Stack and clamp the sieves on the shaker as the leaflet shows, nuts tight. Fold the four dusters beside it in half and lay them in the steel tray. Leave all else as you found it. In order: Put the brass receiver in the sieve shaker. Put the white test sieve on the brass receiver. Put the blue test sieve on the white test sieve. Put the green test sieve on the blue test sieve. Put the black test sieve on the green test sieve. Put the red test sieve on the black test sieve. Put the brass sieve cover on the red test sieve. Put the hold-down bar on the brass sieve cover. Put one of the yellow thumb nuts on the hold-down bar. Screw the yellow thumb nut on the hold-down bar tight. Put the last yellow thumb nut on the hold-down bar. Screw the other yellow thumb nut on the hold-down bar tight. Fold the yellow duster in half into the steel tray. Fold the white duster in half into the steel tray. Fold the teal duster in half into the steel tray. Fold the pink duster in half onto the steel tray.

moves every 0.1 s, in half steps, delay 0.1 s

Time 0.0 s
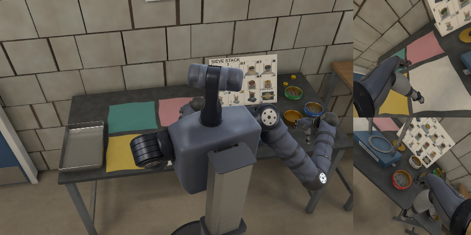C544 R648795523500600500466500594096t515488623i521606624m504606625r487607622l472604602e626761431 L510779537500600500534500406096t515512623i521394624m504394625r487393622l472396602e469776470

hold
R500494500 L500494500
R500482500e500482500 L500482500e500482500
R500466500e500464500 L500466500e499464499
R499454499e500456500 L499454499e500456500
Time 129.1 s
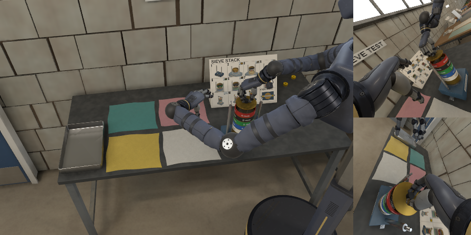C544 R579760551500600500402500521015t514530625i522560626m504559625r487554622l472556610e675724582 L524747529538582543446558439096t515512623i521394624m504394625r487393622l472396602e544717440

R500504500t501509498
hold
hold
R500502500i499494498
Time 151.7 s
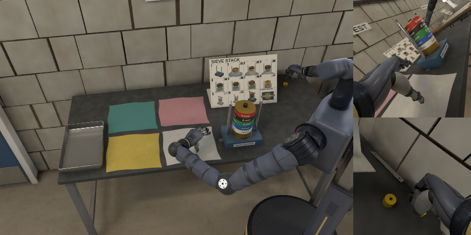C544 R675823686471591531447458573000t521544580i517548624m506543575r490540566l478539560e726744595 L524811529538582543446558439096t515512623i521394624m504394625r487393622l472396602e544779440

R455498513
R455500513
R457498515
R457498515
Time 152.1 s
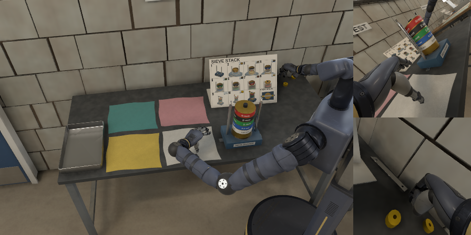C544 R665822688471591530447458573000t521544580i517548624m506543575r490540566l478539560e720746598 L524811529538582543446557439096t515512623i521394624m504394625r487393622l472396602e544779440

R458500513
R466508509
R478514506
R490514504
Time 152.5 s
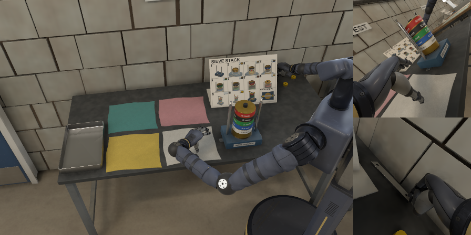C544 R657824691471591530446458573000t521544580i517548624m506543575r490540566l478539560e713749600 L524811529538582543446558439096t515512623i521394624m504394625r487393622l472396602e544779440

R499514501
R500512500
R501512499i499503501
Ri499503501
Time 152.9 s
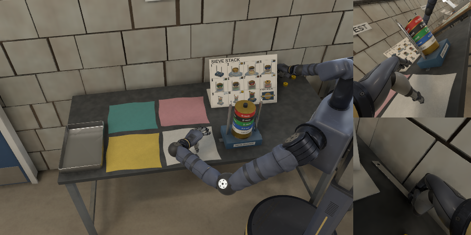C544 R656825691470590531447458573000t521544580i517548624m506543575r490540566l478539560e712750600 L524811529538582543446558439096t515512623i521394624m504394625r487393622l472396602e544779440

hold
hold
R506512500
R510510499i500502501
R513510499
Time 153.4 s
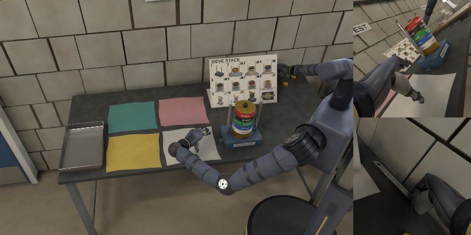C544 R656825691470590531447457573000t521544580i517551625m506543575r490540566l478539560e713750599 L524811529538582543446558439096t515512623i521394624m504394625r487393622l472396602e544779440

R511506498
R514506498i500496498
R516506499i500494498
R514506501i501491497
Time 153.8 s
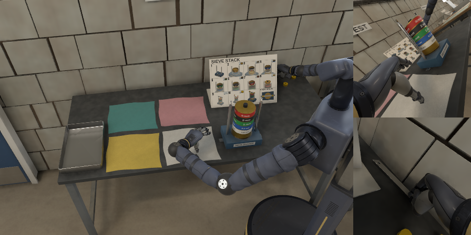C544 R657826690470590531447457573000t521544580i517553626m506543575r490540566l478539560e714750599 L524811529538582543446558439096t515512623i521394624m504394625r487393622l472396602e544779440

R514506501
Ri502490496
R511506501i502490496 L501500501
hold
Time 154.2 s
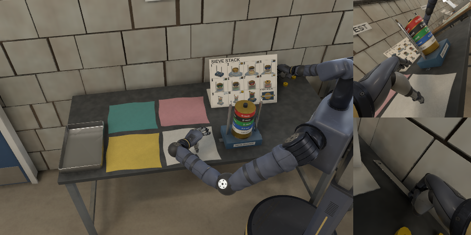C544 R658825690470590531447457573000t521544580i517550625m506543575r490540566l478539560e714750599 L524811529538582543446558439096t515512623i521394624m504394625r487393622l472396602e544779440

Ri501492497
Ri500497499
R511506498i500496498
R516506497i500494498
R521506497
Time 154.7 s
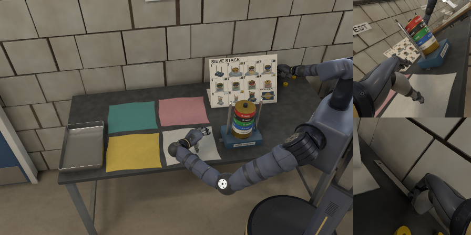C544 R659825690470590531447458573000t521544580i517551625m506543575r490540566l478539560e715750599 L524811529538582543446558439096t515512623i521394624m504394625r487393622l472396602e544779440

R523506498i502487495
R524506497i503486494
R524506497i502488495
R521508497i502489495
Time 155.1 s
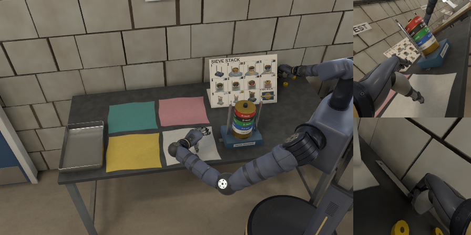C544 R662825689470590531447457573000t521544580i519546624m506543575r490540566l478539560e717749598 L524811529538582543446558439096t515512623i521394624m504394625r487393622l472396602e544779440

R521508497i500489495
R523508496i501488494
R520508495i498489494
R517508495i498487493
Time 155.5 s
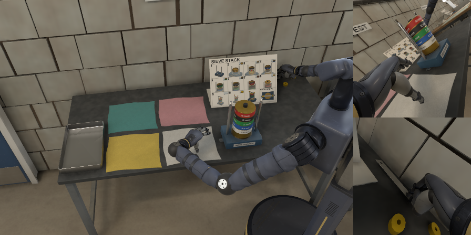C544 R664825689470590531447457573000t521544580i521546624m506543575r490540566l478539560e719749597 L524811529538582543446558439096t515512623i521394624m504394625r487393622l472396602e544779440

Ri501489495
Ri502491496
hold
Ri503492496 L500500500
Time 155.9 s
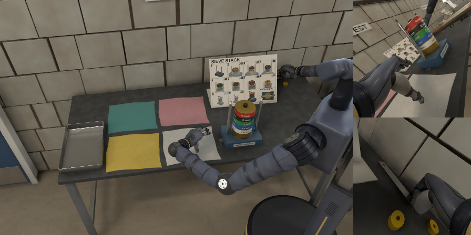C544 R666825688470590531447457573000t521544580i519539621m506543575r490540566l478539560e719748597 L524811529538582543446558439096t515512623i521394624m504394625r487393622l472396602e544779440

R514508498i502495497
R521508497i501496498
R527508494i501496498
R530508495
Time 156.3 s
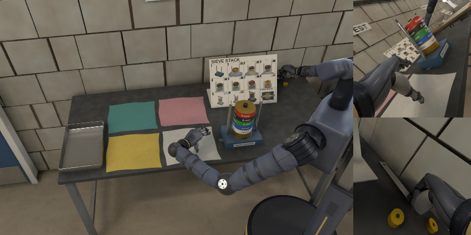C544 R667825688470590531447457573000t521544580i518541622m506543575r490540566l478539560e721748596 L524811529538582543446558439096t515512623i521394624m504394625r487393622l472396602e544779440

R530508497
R526508496
R524508494i500496498
R526508493i500496498
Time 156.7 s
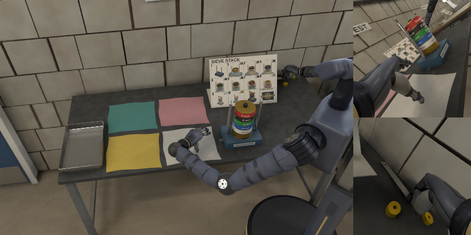C544 R672825687470590531447457573000t521544580i518542622m506543575r490540566l478539560e723747595 L524811529538582543446558439096t515512623i521394624m504394625r487393622l472396602e544779440

R527508494i500497498
R527508494i500497498
R524508494
R524508494
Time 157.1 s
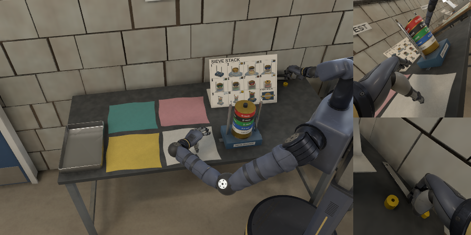C544 R676825685470590531447457573000t521544580i518544623m506543575r490540566l478539560e726746594 L524811529538582543446558439096t515512623i521394624m504394625r487393622l472396602e544779440

R527506494
R527506494i500494498
R524506494
R524506494i501493497
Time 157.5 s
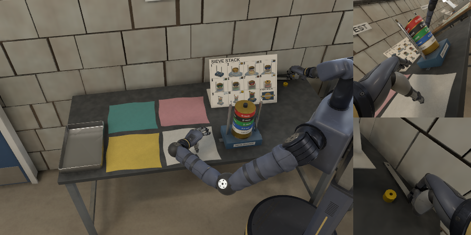C544 R679825684470590531447457573000t521544580i518545623m506543575r490540566l478539560e727745594 L524811529538582543446558439096t515512623i521394624m504394625r487393622l472396602e544779440

Ri500495497
R511508498
Ri500494497
hold
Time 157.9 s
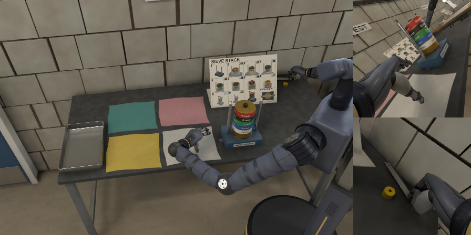C544 R682825684470590531447457573000t521544580i518545623m506543575r490540566l478539560e728745593 L524811529538582543446558439096t515512623i521394624m504394625r487393622l472396602e544779440

R506506500i501493497
R506496500i501492496
R504486499
R502470496i501492497
R496458493500502500500i499503502
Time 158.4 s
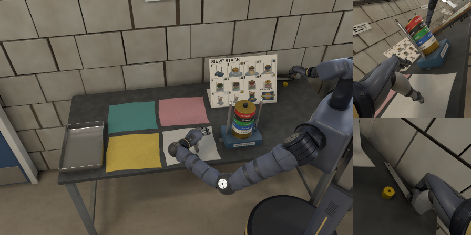C544 R682823684471591530447458574000t521544580i519538620m506543575r490540566l478539560e731742592 L524811529538582543446557439096t515512623i521394624m504394625r487393622l472396602e544779440

R496466493494510500500i499506503
R495478494487518498500i499507503
R495486494486522496500
R496492493485524495500
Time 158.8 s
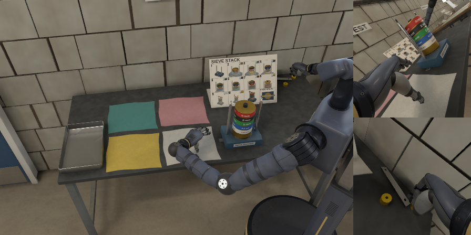C544 R681817682475593528454463581000t521544580i518545624m506543575r490540566l478539560e734737591 L524811529538582543446558439096t515512623i521394624m504394625r487393622l472396602e544779440

R498492491483524496500
R496490493483526496500e506500495
R496492493485526495500
R496494490485524495500
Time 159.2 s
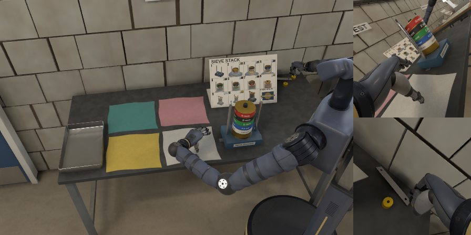C544 R681815680482596520470475592000t521544580i518547624m506543575r490540566l478539560e735736590 L524811529538582543446557439096t515512623i521394624m504394625r487393622l472396602e544780440

R496490493485524495500 L500498500
R498492491483526496500
R495492491483526496500
R495494491485524495500
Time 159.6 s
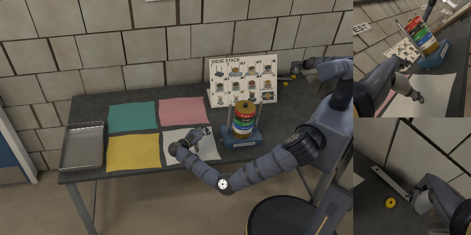C544 R681813678488599511488488598000t521544580i518547624m506543575r490540566l478539560e734737591 L524811529538582543446558439096t515512623i521394624m504394625r487393622l472396602e544780440

R496494493486522496500
R497494494487520498500
R499496496492514497500
R499498496493510498500
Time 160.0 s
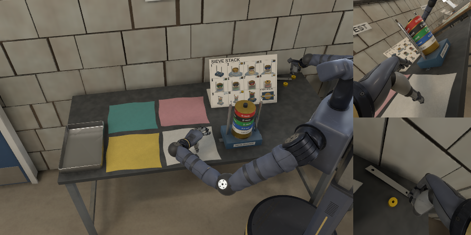C544 R680812676492600503504498600000t521544580i518547624m506543575r490540566l478539560e732738592 L524811529538582543446557439096t515512623i521394624m504394625r487393622l472396602e544780440

R500498497496506498500
R500498500
hold
hold
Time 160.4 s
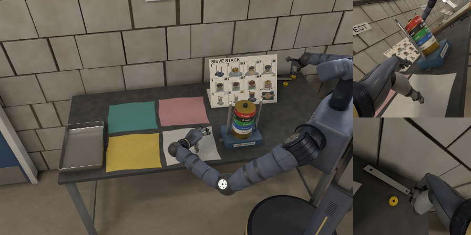C544 R680812676493600500507500600000t521544580i518547624m506543575r490540566l478539560e732738592 L524811529538582543446558439096t515512623i521394624m504394625r487393622l472396602e544780440

hold
Rt500501507i499509503m500500503
Rt498494527i499524505m499501518
Rt496471542i500541504m499521540
Rt494447536i504548499m500554546l501500500
Rt496453519i505533497m501554532
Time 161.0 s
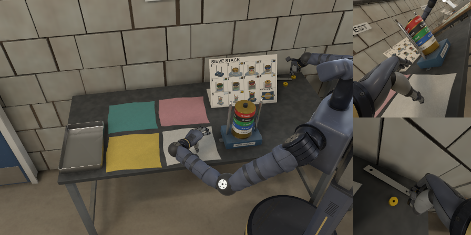C544 R680812676493600501507500600017t518531615i517576629m505551604r490540566l478539560e732738593 L524811529538582543446558439096t515512623i521394624m504394625r487393622l472396602e544780440

Rt498469502i505520496
Rt500488497i504509497m501519500
Rm500510499
Rt500497499
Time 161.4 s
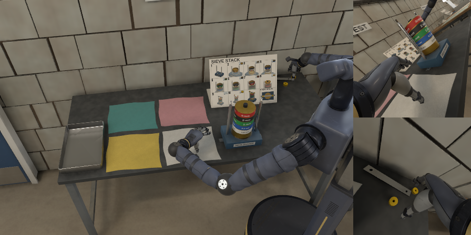C544 R680812676493600501507500600096t515490624i523603625m506601626r490540566l478539560e732738593 L524811529538582543446558439096t515512623i521394624m504394625r487393622l472396602e544780440

Rm500503500
hold
hold
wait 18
R497502503t500505501i500501500m500498500
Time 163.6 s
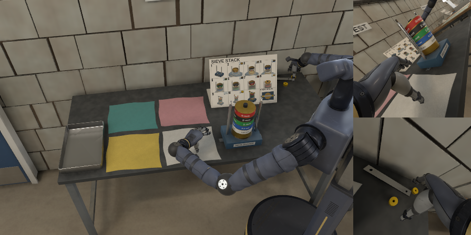C544 R680812676493600501507500600096t515488623i524602626m506606625r490540566l479539560e732738592 L524811529538582543446558439096t515512623i521394624m504394625r487393622l472396602e544780440

R495506507t500515502i500493500m500490500
R494508511t500516501i500491500m500488500
R492508515t500513500i500491499m500488500
R491510516t500510500i500491499m500488500
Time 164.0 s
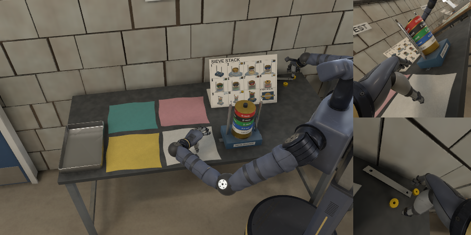C544 R679813678493600500507500600078t515502625i523594626m506596625r490540566l479539560e730740593 L524811529538582543446558439096t515512623i521394624m504394625r487393622l472396602e544780440

R491512516t500513500i500490500m500488500
R491512516500502500500t500514500i500488500m500488500
R491512516t500506500i500488500m500488500
R489510518t500503500i500495500m500495500
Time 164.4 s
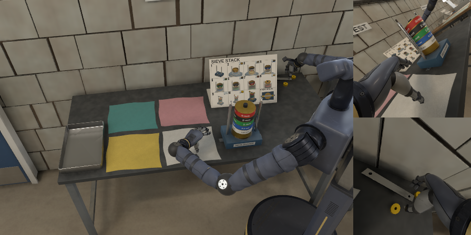C544 R676816682493600500508500600048t515517624i523579625m506580625r490540566l479539560e725744596 L524811529538582543446557439096t515512623i521394624m504394625r487393622l472396602e544780440

R486510515t500502500i500495500m500495500
R485510513m500497500
R484510512t500503499m500497499
R481508509t500501500m500498500
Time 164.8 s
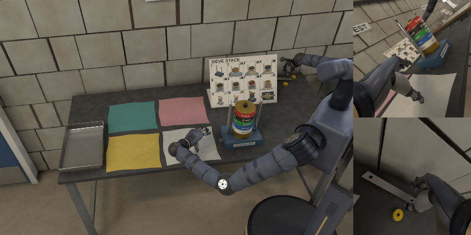C544 R674818685493600500508500600042t515519624i523575625m506575625r490540566l479539560e721747597 L524811529538582543446557439096t515512623i521394624m504394625r487393622l472396602e544780440

R478506506t500506499i500496499m500497499r500500499l500501499
R476504503t499500500i501500500m500500501r500499500l500501500
R477504502
R477504502r500500501
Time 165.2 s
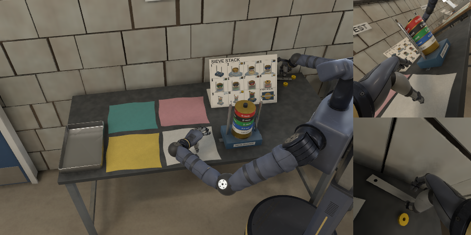C544 R668820686493600500508500600038t515521624i524574625m506574625r490540566l478539559e716750598 L524811529538582543446557439096t515512623i521394624m504394625r487393622l472396602e544780440

R477504502i500501500
R476504500t500499500
R479508500
R484512501
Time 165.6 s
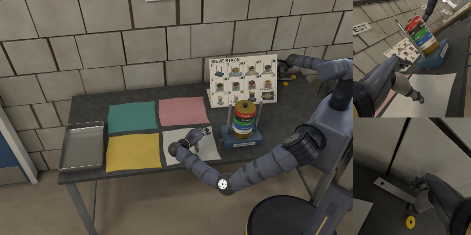C544 R663821686493600500508500600040t515520624i524575625m506575626r490540566l478540560e712751599 L524811529538582543446558439096t515512623i521394624m504394625r487393622l472396602e544780440

R489518499
R494518500
R499516499
R500514500
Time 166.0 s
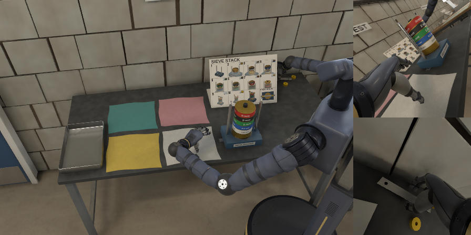C544 R661825686493600500508500600040t515519624i524575625m506575626r490540566l478540560e710753599 L524811529538582543446557439096t515512623i521394624m504394625r487393622l472396602e544780440

R500510500
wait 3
Rm500500499
R500502500
R500504500501502499500
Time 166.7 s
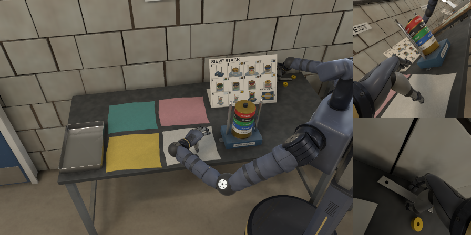C544 R661826686493600500508500600040t515519624i524575625m506574625r490540566l478540560e709754599 L524811529538582543446558439096t515512623i521394624m504394625r487393622l472396602e544780440

R500504500502502496500
R499504499503500495500m500500501
hold
R500506500502500496500
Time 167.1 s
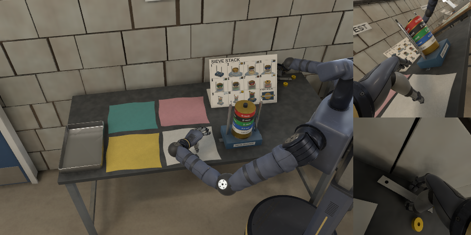C544 R661826686496600502509498600040t515520624i524575625m506574625r490540566l478540560e709754599 L524811529538582543446558439096t515512623i521394624m504394625r487393622l472396602e544780440

R500508500502500496500
Rt500500501
hold
hold
Rt500505500i500495500m500494500
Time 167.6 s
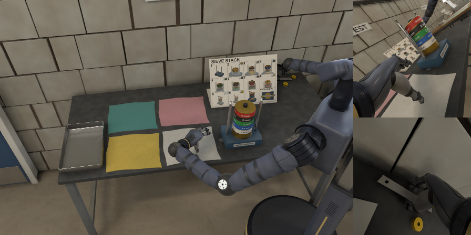C544 R661826686497600503509497600040t515520625i524575625m506574626r490540566l478540560e708755600 L524811529538582543446558439096t515512623i521394624m504394625r487393622l472396602e544780440

hold
Rt500505500i500495500m500494500
Rt500506500i500495500m500494500
Ri500495500m500494500
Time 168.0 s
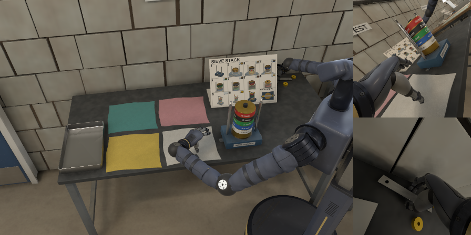C544 R661826686497600503509497600032t515521625i524569625m506567626r490540566l478540560e708755600 L524811529538582543446558439096t515512623i521394624m504394625r487393622l472396602e544780440

Rt500507500i500495500m500494500
Rt500508499i500495500m500499499
Rt500509499i499500500
Rt500510499
Rt500510499
hold
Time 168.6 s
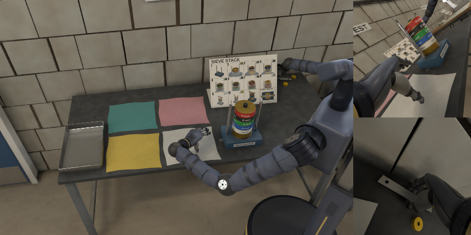C544 R661826686497600503509498600029t515523626i523566626m506566626r490540566l478540560e708755600 L524811529538582543446558439096t515512623i521394624m504394625r487393622l472396602e544780440

Rt500511499i500499500
Rm500499500
hold
Rt500512499
Rt500512499
hold
Rt501514498
Rt501515498
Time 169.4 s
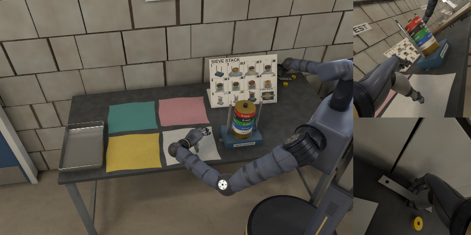C544 R661826686497600503509498600026t514525626i523567626m506567626r490540566l478540560e708754600 L524811528538582543446558439096t515512623i521394624m504394625r487393622l472396602e544780440

hold
Rt501513497i500496499m500497499
Rt502522493i499491498m500492497r500500497l501500498
Rt503531488i499487496m500487495
Rt503534487i498486496m499486495r500500497l501500497
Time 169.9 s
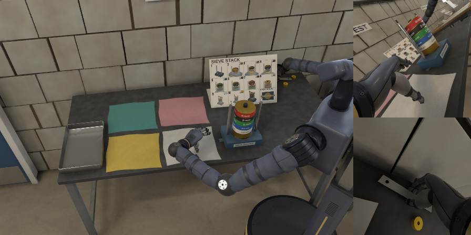C544 R661826686497600503509498600021t515529626i524565626m506565625r490540564l479540558e708754600 L524811529538582543446558439096t515512623i521394624m504394625r487393622l472396602e544780440

Rr500500497
Rm499487495r500500497l501500498
Rr500500497l500500498
Rr500500497l500500498
hold
Rr500501497l500501498
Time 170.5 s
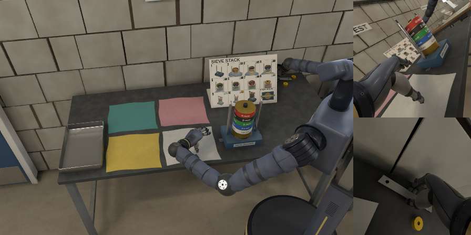C544 R661826686497600503508498600020t514530626i523565626m506565626r490540559l479540554e708755600 L524811528538582543446558439096t515512623i521394624m504394625r487393622l472396602e544780440

hold
R503508503
R504504502r499501498l500501498
R505500503
R507496505
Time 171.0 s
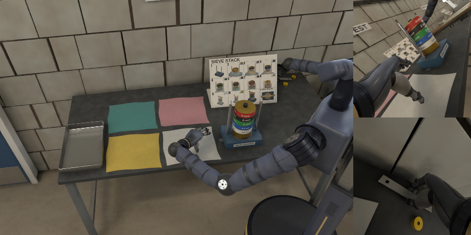C544 R661826686497600503508498600020t515530626i523565626m506565626r490541557l478541552e709754600 L524811529538582543446558439096t515512623i521394624m504394625r487393622l472396602e544780440

R508492503r500502499
R504490502
R500490500
hold
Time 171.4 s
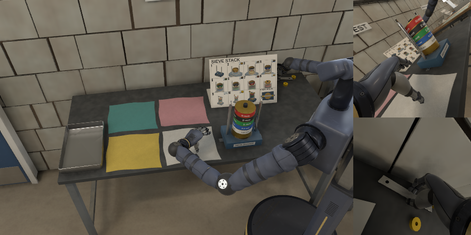C544 R662825687498600503509497600020t514530626i523565626m506565626r490543556l478542551e710754599 L524811529538582543446557439096t515512623i521394624m504394625r487393622l472396602e544780440

hold
hold
R504488499497500500500
R509478498494500500500
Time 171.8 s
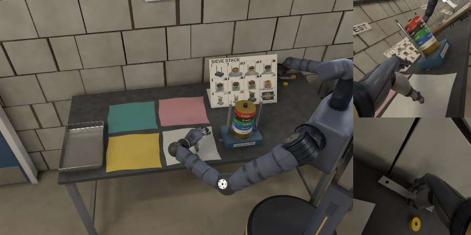C544 R662825687498600503508498600020t514530626i523565626m506566626r490543556l478542551e710754599 L524811529538582543446557439096t515512623i521394624m504394625r487393622l472396602e544780440

R518474500493500501500
R527476500493500501500
R537480502
R545488502
